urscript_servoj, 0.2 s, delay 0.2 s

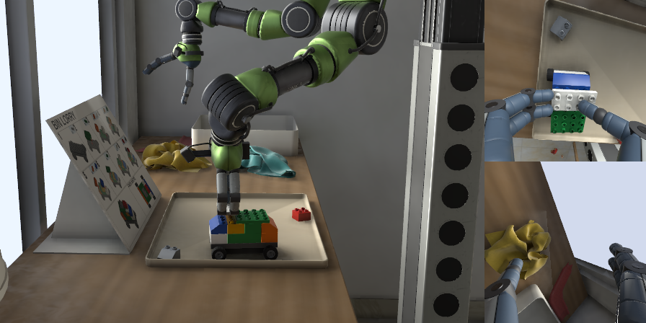R joints 18 17 83 6 -106 -4, 624 -368 254, 58 -5 -81, 78 -25 57, 126, tips 0 -75 146, 12 74 147, -12 74 147. L joints 42 10 65 36 -103 54, 408 420 97, 1 -9 -100, 11 -99 9, 32, tips 0 26 129, 12 -24 131, -12 -24 131. Torso joints 815. Base. Camera 360 1599 453, 2 -98 -22, -100 -2 1
servoj([0.3220, 0.3018, 1.4544, 0.1081, -1.8447, -0.0681]) # right
rq_move(0) # right
set_thumb([0.000, -0.075, 0.146]) # right
set_index([0.012, 0.074, 0.147]) # right
set_middle([-0.012, 0.074, 0.147]) # right
servoj([0.7386, 0.1817, 1.1416, 0.6268, -1.8010, 0.9353]) # left
rq_move(190) # left
set_thumb([0.000, 0.026, 0.129]) # left
set_index([0.012, -0.024, 0.131]) # left
set_middle([-0.012, -0.024, 0.131]) # left
set_torso([0.815])
set_base([0.000, 0.000, 0.0000])

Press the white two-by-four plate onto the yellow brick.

servoj([0.7392, 0.1835, 1.1339, 0.6242, -1.7903, 0.9322]) # left
rq_move(220) # left
set_thumb([0.000, 0.007, 0.118]) # left
set_index([0.012, -0.008, 0.124]) # left
set_middle([-0.012, -0.010, 0.125]) # left
set_base([0.000, 0.000, 0.0001])
